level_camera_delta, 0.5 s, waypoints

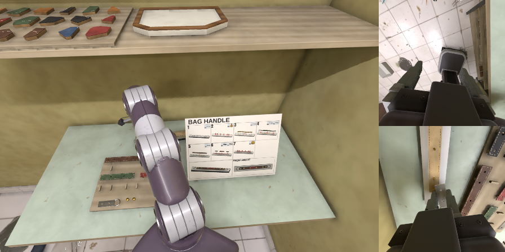R -234 721 597, -1 100 -1, 42 -1 -91, 23. L -490 602 -83, 0 100 0, 44 0 90, 94. Base. Head -64 47. Camera 784, 0 73 68, 100 0 0

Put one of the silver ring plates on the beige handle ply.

R513513524500530500497 L500500500 B500500500
